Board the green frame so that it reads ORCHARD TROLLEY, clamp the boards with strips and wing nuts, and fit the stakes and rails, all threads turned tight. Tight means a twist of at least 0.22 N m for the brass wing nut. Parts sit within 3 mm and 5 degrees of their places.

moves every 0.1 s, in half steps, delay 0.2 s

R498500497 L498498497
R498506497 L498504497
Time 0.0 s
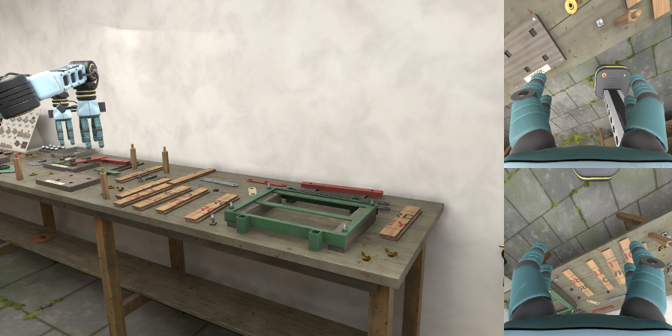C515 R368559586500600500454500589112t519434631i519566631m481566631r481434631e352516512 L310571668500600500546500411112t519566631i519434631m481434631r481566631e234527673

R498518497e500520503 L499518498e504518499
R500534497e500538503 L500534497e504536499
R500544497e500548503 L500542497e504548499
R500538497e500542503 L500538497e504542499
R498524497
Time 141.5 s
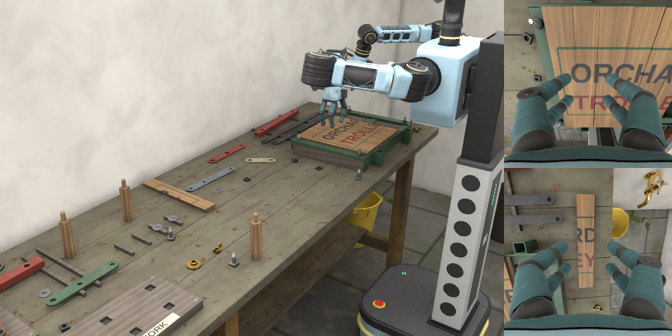C524 R607649791485597521562493578054t519465631i519535631m481536631r481465631e692597784 L572654693500600500560500580046t519532631i519469631m481469631r481532631e550588620

R505596496484502480500
R506600495484504480500
R505590496485504481500
R505576496488502484500
R505558496
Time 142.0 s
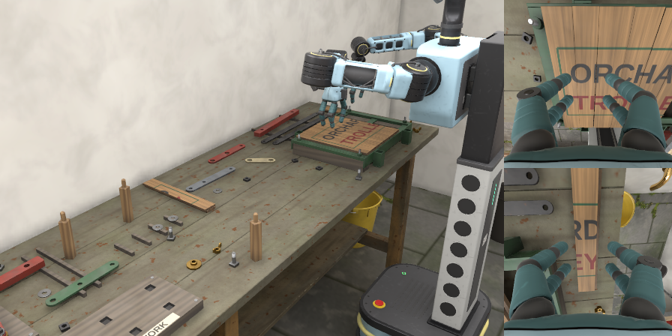C524 R608666790498599511563493577054t519465631i519535631m481536631r481465631e685603783 L572654693500600500560500580046t519532631i519469631m481469631r481532631e550588620

R503546498496500495500
R502538499
R502534499
R500526497
R500518497
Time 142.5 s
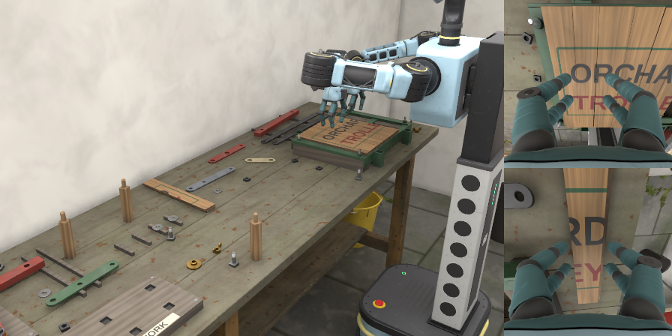C524 R609678790505600506563493577054t519465631i519535631m481536631r481465631e681607783 L573654693500600500560500580046t519532631i519469631m481469631r481532631e550588620

hold
hold
Rm500499500
R502502499t500505500m500489500r500505500
hold
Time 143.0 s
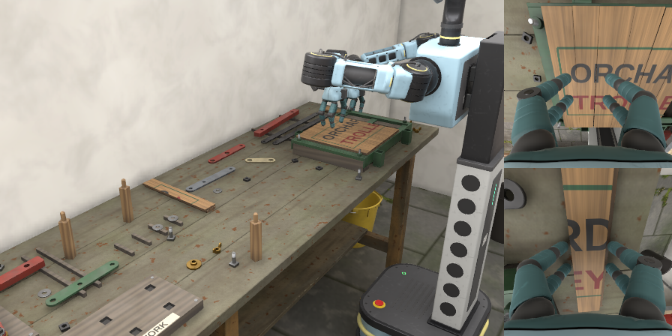C524 R609681790504600506563493577054t519465631i519535631m481535631r481465631e681608783 L573654693500600500560500580046t519532631i519469631m481469631r481532631e550588620

Rt500505500m500501500
Rt500502500r500499500
Rt500505499i500491499m500490498r500508499
Rm500487498
Rt500505499i500491499m500487498r500509499
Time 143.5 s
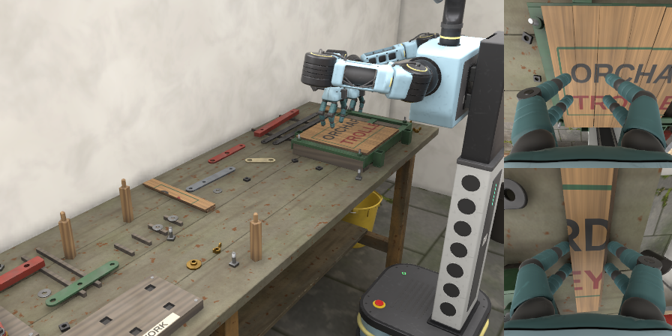C524 R609681790504600506563493577049t519469631i519534631m481533631r481468631e681608783 L572654693500600500560500580046t519532631i519469631m481469631r481532631e550588620

Rt500506499i500493500m500490499r500511499
Rt500508499i500493499m500489498r500512498
Ri500491499m500488498r500514498
Rt500509499i500490499m500486498r500515497
Rt500509498i500488498m500484497r500516496
Rt500510498i500487498m500483497r500517496
Rt500511498i500486497m500482496r500518496
Rt500512497i500484496m500480495r500520495
R503494500
R503486500t500514497i500482496m500478494r500522494
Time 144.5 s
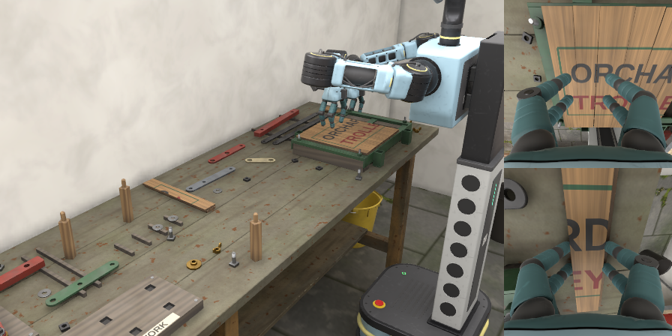C524 R609681790505600506563492577043t519471631i519530630m481529631r481470631e680608783 L572654693500600500560500580046t519532631i519469631m481469631r481532631e550588620

R503474500t500514496i500480495m500476493r500523493
R502460499
R503440498e505474503
R502420496
R499396493
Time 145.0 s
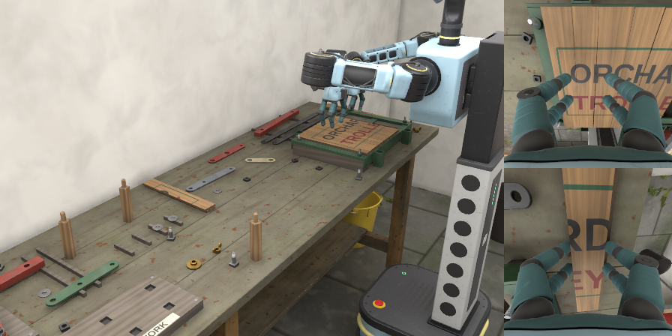C524 R609674790504600506563493577042t519471630i519530631m481529631r481471631e682605783 L573654693500600500560500580046t519532631i519469631m481469631r481532631e550588620

R496384482
R492396451502498499500
R483420417503498500500
R476452386503496500500
R472476371501496502500
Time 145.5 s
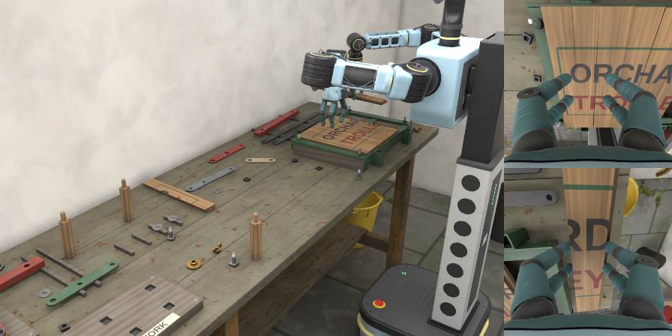C524 R608655784504600507563492578042t519471630i519530631m481529631r481471631e682598783 L573654693500600500560500580046t519532631i519469631m481469631r481532631e550589620

R472492371501496502500e450492491
R474498380500496503500
R479504399500496503500
R484510418
R492516445
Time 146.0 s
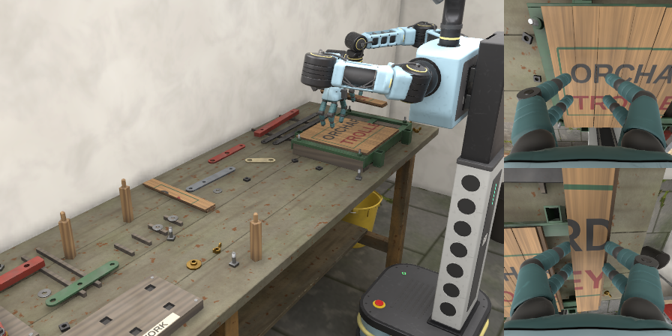C524 R601653759502600508561492579042t519471630i519530631m481529631r481471631e672597782 L572654693500600500560500580046t519532631i519469631m481469631r481532631e550589620

R496518470
R499512486
R501506494
hold
hold
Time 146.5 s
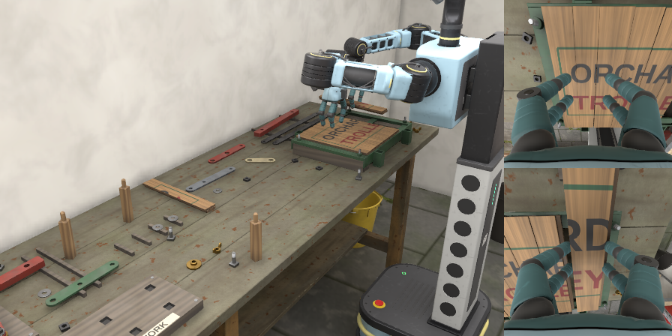C524 R600656752502600508560493580042t519471630i519530631m481529631r481471631e668598781 L572654693500600500560500580046t519532631i519469631m481469631r481532631e550589620

hold
hold
hold
R503498500t500513497i500479494r500524492
hold
R503498500
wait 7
R509500493
R519504485503498500500
R536512471
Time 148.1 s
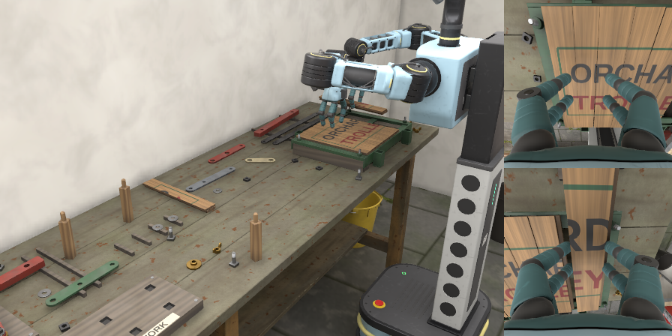C524 R600656752502600508560493580042t519471630i519530631m481529631r481471631e669598781 L572654693500600500560500580046t519532631i519469631m481469631r481532631e550589620

R552518459
R563522450
R564524449500500497500
R553524458
R541526468
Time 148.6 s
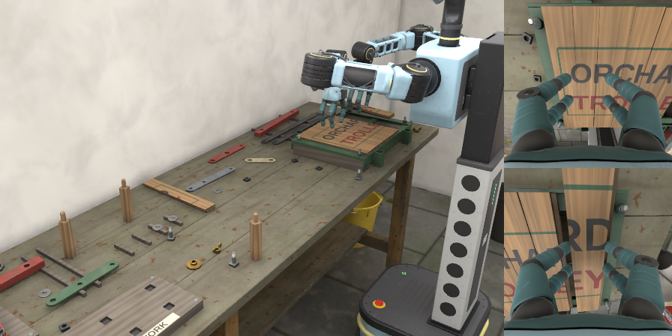C524 R610660744501600509559492580042t519471630i519530631m481529631r481471631e673600782 L572654693500600500560500580046t519532631i519469631m481469631r481532631e550589620

R527526479
R517526486
R511524491
R509518493
R508512494499498498500
